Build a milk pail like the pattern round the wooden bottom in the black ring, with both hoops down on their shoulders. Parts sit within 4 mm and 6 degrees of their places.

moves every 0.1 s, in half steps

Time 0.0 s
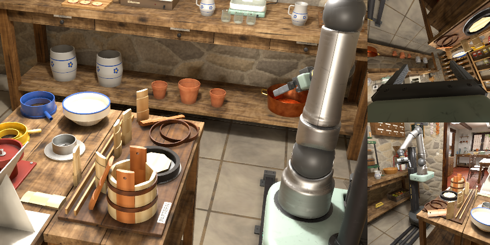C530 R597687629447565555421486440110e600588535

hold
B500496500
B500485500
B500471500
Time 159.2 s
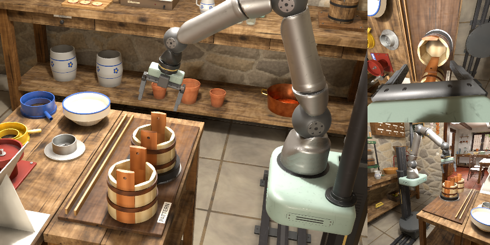C530 R488692608476597505596525487110e576593578

R496474502503500514500
R498488500
hold
R498500500500500500500
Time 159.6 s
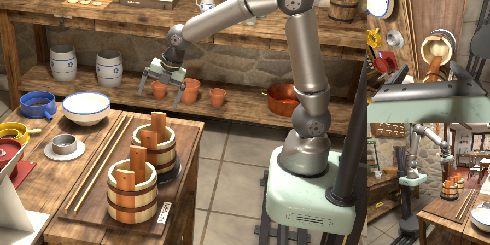C530 R487689608471596505595529487110e580591578

R500500500
hold
hold
hold
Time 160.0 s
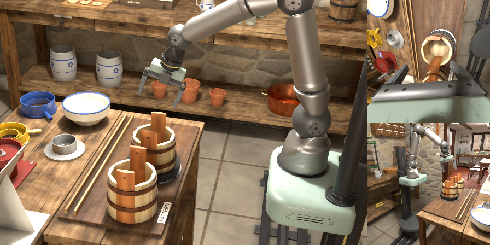C530 R487689608471596505595529487110e580591578

hold
hold
hold
hold
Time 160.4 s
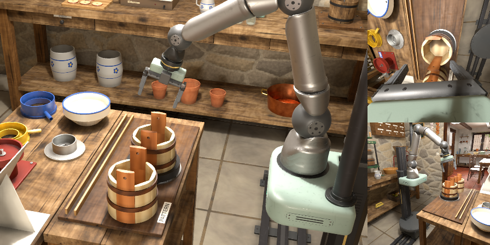C530 R487689608471596505595529487110e580591578

done
